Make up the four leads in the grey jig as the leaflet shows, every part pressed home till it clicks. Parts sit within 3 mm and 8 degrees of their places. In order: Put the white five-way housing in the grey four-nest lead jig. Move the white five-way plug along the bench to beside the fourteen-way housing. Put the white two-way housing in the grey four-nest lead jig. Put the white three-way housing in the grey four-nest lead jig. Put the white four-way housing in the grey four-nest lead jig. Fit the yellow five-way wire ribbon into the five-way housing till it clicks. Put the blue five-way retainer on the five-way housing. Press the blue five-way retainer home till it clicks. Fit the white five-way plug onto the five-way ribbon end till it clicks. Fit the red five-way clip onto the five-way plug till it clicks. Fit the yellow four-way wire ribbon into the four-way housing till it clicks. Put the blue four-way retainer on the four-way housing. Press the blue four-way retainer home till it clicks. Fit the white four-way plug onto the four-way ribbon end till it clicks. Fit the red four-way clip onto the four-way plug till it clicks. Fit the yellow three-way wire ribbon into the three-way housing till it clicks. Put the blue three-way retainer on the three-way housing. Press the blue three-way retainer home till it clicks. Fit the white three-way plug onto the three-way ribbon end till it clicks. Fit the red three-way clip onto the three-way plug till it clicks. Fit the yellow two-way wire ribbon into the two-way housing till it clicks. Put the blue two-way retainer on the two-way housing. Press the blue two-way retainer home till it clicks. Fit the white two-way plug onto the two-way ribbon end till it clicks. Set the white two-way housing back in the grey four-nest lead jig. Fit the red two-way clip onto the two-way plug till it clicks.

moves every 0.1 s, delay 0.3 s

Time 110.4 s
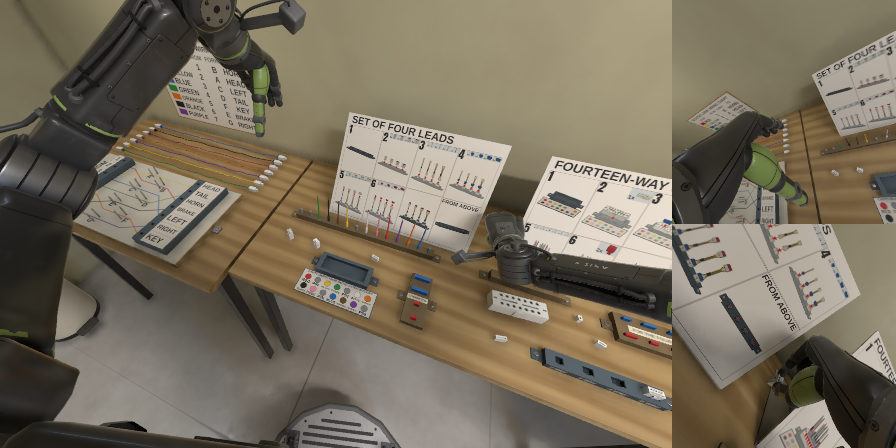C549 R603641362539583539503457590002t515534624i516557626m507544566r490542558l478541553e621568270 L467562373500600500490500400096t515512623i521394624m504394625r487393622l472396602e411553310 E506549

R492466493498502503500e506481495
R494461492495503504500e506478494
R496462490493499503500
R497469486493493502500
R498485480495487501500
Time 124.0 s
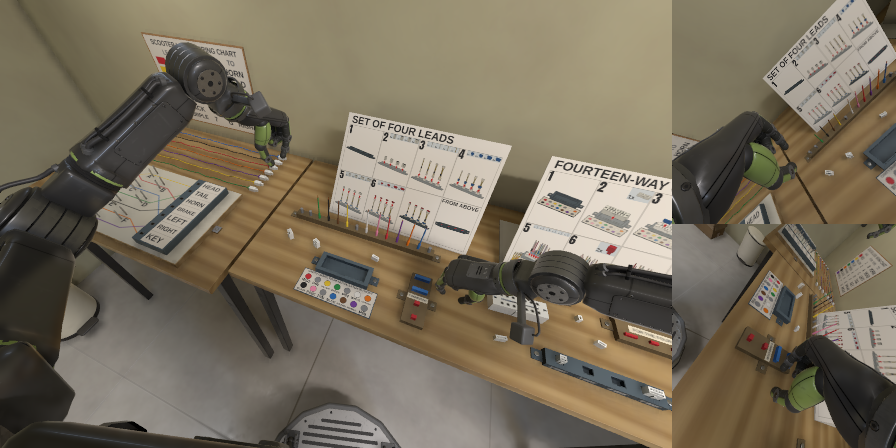C549 R562640320508599513415500553015t515526624i515568626m506543575r490540566l479540559e631559253 L467587374500600500443501418012t515473624i516436625m506457574r490460565l479461559e404568305 E506549

R453497527499505501500 Lt499507502r500500502l500500502
R453497527499505502500 Li499496501
R453497527499505502500
R453497527498505501500
R453497526498504501500e456506532
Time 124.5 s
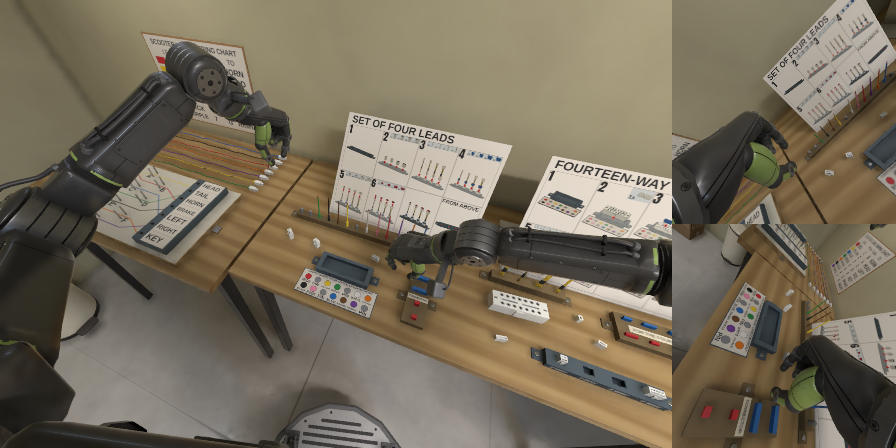C549 R536640335506600508420500561015t515526624i515568626m506543575r490540566l479540559e616564278 L467587374500600500443501418012t515473624i515434625m507456574r490460566l479461560e404568305 E506549

R453496527499504502500e456502528
R454496527499505502500
R454497527499505502500
R454497526499505502500
R456500525499504501500
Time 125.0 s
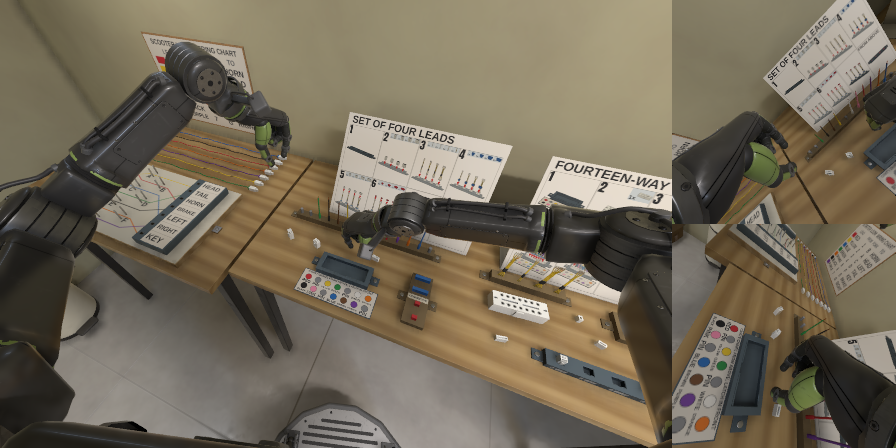C549 R507639352503600503427501568015t515526624i515568626m506543575r490540566l479540559e589568299 L467587374500600500443501418013t515473625i515434625m507456574r490460566l479461560e404568304 E506549

R460504523500504501500
R472510516500503501500
R489515507500502501500e478509500
R500513502501501501500 L502498498
R502506499
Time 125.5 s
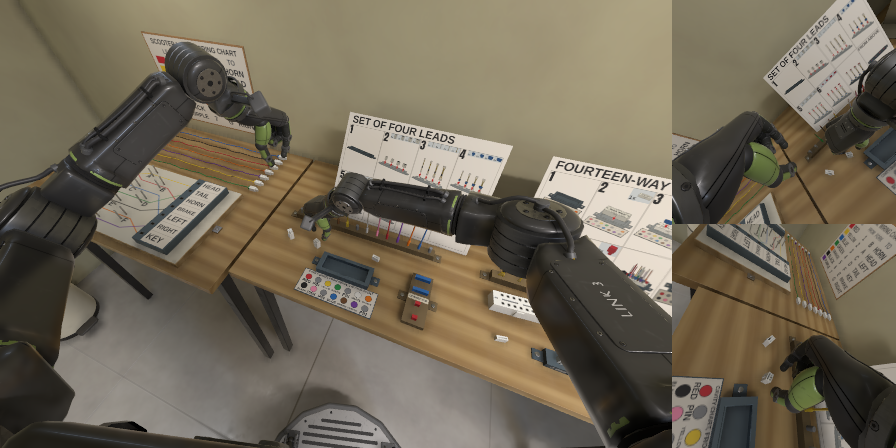C549 R485641364501600499432502573015t515526624i515568626m506543575r490540566l479540559e562573304 L467587374500600500443501418013t515473625i515434625m507456574r490460566l479461560e405568304 E506549

hold
hold
R501499499
hold
R502499499
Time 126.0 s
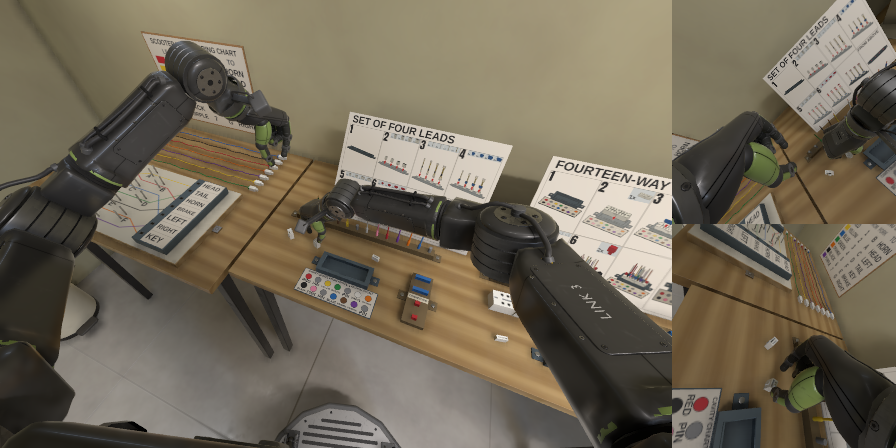C549 R484644365500600500433501574015t515526624i515568626m506543575r490540566l479540559e561575304 L468586373500600501443501418013t515473625i515434625m507456574r490460566l479461560e404568304 E506549

R503499498 L502498498
R503499498
hold
L501498498
hold
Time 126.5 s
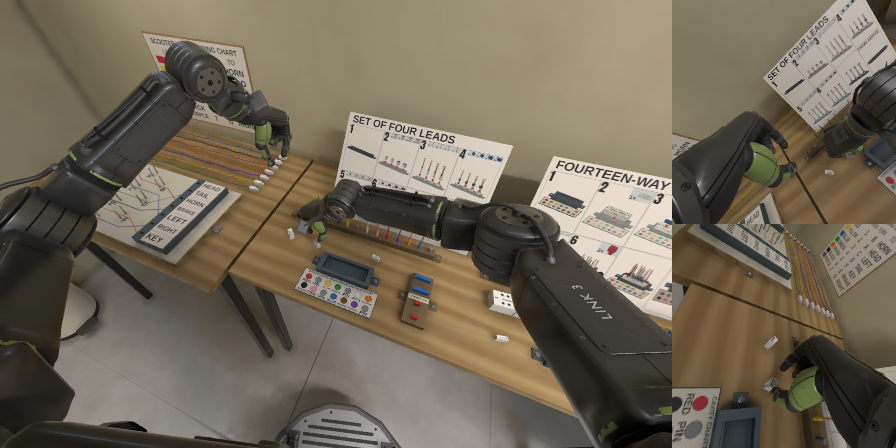C549 R485645365500600500433501574015t515526624i515568626m506543575r490540566l479540559e561575304 L468586373500600500443501418013t515473625i515434625m507456574r490460566l479461560e405568304 E506549

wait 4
R502503497
R504508496501499501500
R503511497
R502510498
R501506499
R501501499
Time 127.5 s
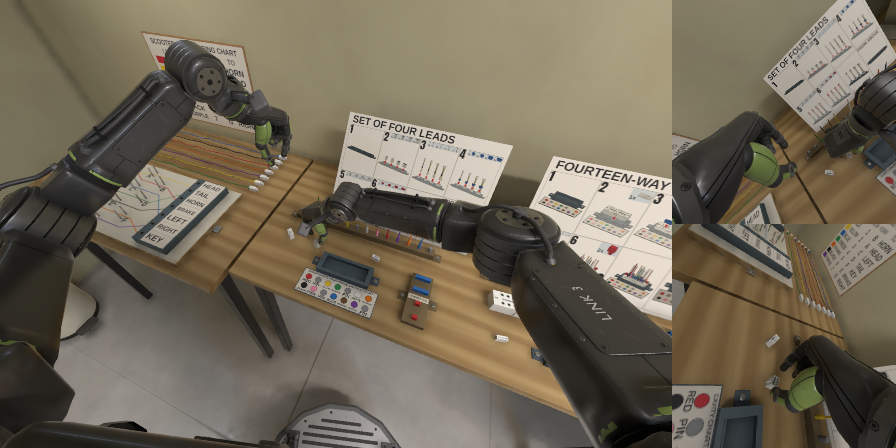C549 R485647364500600500432500574015t515526624i515568626m506543575r490540566l479540559e562576304 L468586373501600500443501418013t515473625i515434625m507456574r490460566l479461560e405568304 E506549

hold
hold
Rt500506500i500495500
hold
Ri500494500
Rt500504500i500494500
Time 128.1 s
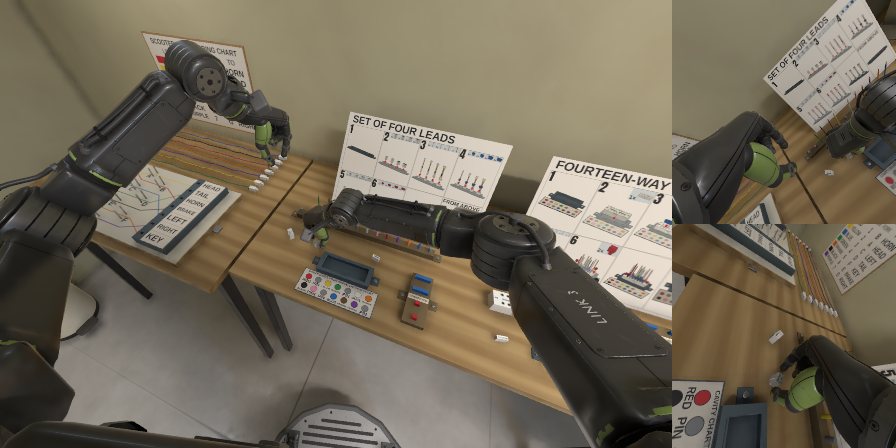C549 R486650364500600500432499573015t515526624i515568626m506543575r490540566l479540559e562578303 L468586373500600500443501418013t515473625i515434625m507456574r490460566l479461560e405568304 E506549

Rt500504500i501494500
Rt500502500
Rt500504499i501495498m500500499
Rt501508497i501491496m500500497r500500498l500500498
Rt501512496i501489496r500500497
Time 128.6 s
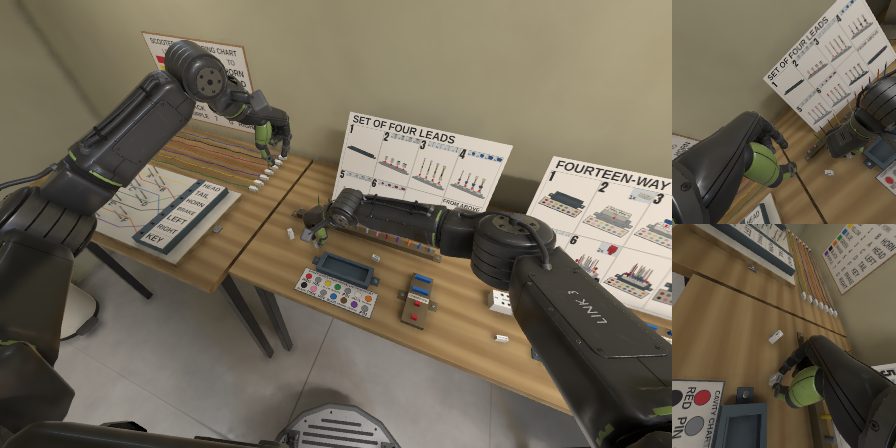C549 R486650364500600500432499573005t515532625i516561626m506543575r490540566l479540559e562578303 L468586373500600500443501418013t515473625i515434625m507456574r490460566l479461560e405568304 E506549

Rm500500497r500500497l501500497
Rm500500497r500500497
Rm500500497r500500497l501501498
Rm500500497r500500497l500500498
R501497498 L501501499
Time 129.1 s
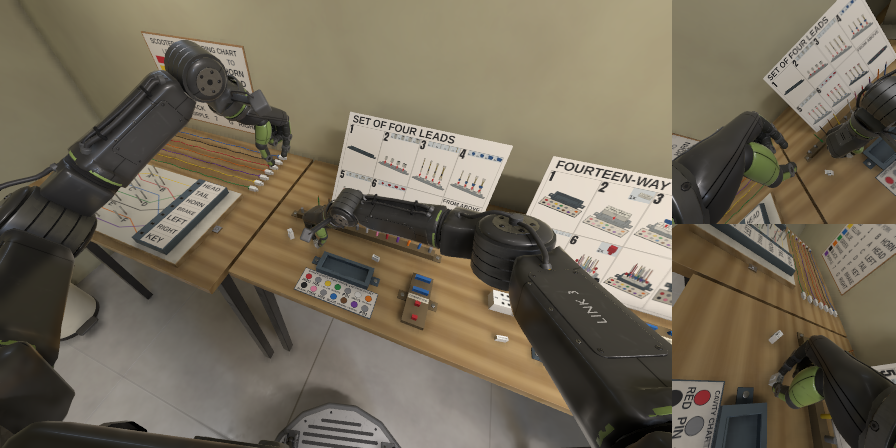C549 R486650364500600500432499573004t515533624i516560625m507543571r490540563l479540557e562578303 L468586373500600500443501418013t515473625i515434625m507456574r490460566l479461560e405568304 E506549

R502490498t501508498i502491498m500500497r500501497l500500498 L501513499500504500500
R506483497500499500500t501507498i501492498m500500497l500501498 L500528498500508500500
R520479492500497500500i501493498m500500497r500501498l500501498 L500541498500511500500
R535479485500495500500t501506499m500501498r500501499e542484497 L500549499500513500500e498519492
R546483480500494500500i501494498l500501499e550485492 L501553499500514500500
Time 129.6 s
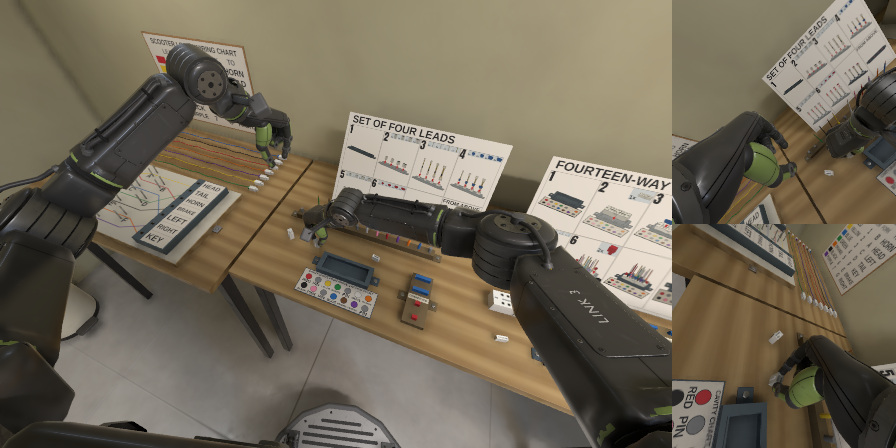C549 R486648364500600500432499573004t515533624i516560626m507544567r490540559l479540554e562577303 L468589373500600500441501419013t515473625i515434625m507456574r490460566l479461560e404569304 E506549

R550489477500494500500e550489487 L500553499501514500500
R551494476500494500500m500500501 L500553499501515500500
R551496475499494500500l501499501 L499552499500514500500
R550498475499494500500t500506498r500500501 L499549499500513500500
R550499475500494500500 L500544499501512500500
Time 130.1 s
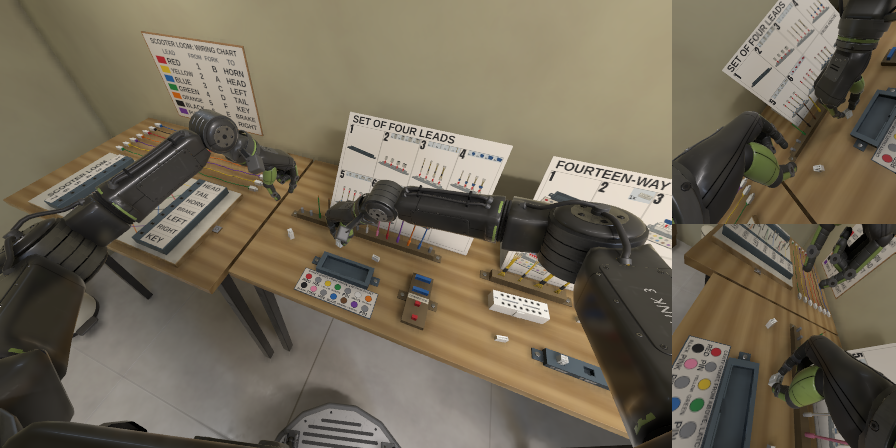C549 R504639357500600501426499567005t515532625i516560626m507545564r490542557l478541552e585570300 L468615373500600500423500436013t515473625i515434625m507456574r490460566l479461560e404580300 E506549

R550500474499495500500e539492470 L500533499501508500500
R550500473499495500500i501495498e536492468 L501522498
R549500473500495500500e533494466 L500510498500501500500
R549501473500496500500e530495464
R548500473499496500500
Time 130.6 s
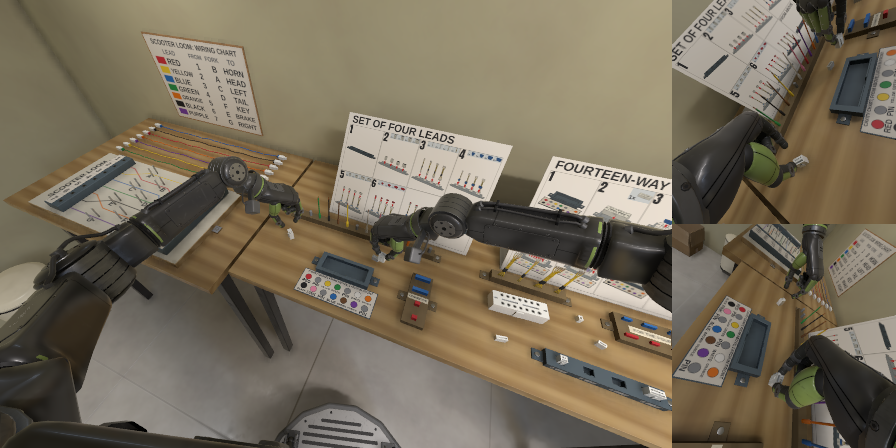C549 R534639343500600502419499559005t515532624i516560626m507544565r490542558l479541553e613566282 L467642374500600500411500455013t515473625i515434625m507456574r490460566l479461560e410590298 E506549

R547501472499496500500 L500498500
R547501472499496500500
R548500472500496500500
R547499472500496500500
R546500471500496499500
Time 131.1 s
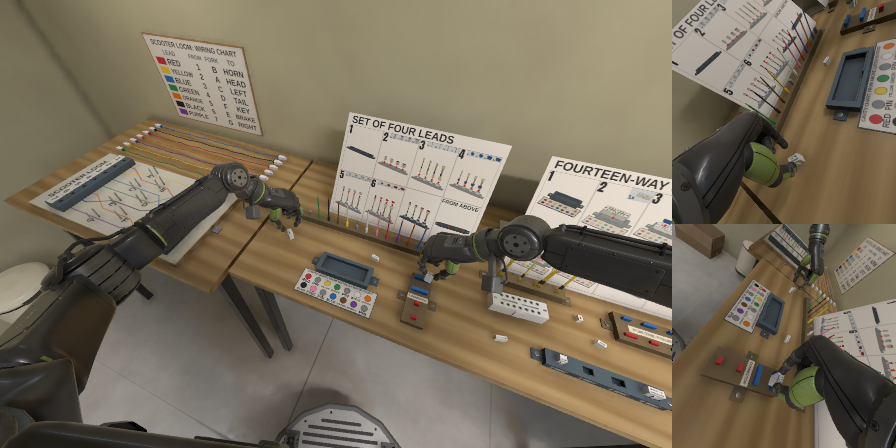C549 R558639330500600502415499553005t515532624i516560625m507545565r490542558l479541553e625564264 L467644374500600500410500456013t515473625i515434625m507456574r490460566l479461560e410591299 E506549

R546500471500497499500
R546499471500497500500
R545498470500496500500
R545498469500496500500
R545498469499497500500
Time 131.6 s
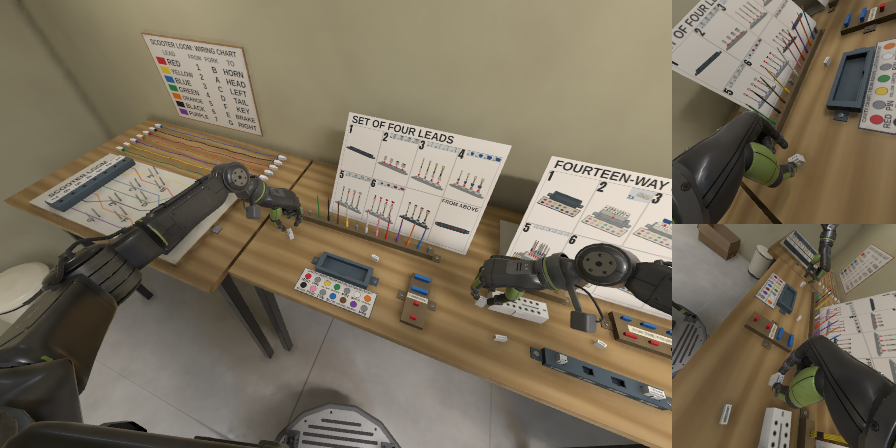C550 R581640315500600502412499547005t515532624i516560625m507545565r490542558l479541553e631561242 L464644373500600500411500455013t515473625i515434625m507456574r490460566l479461560e408591298 E506549

R544498469499497500500t502506499i500495499m500500501
R544498469500497500500
R543498468
R540500469500498499500
R534504472500497499500
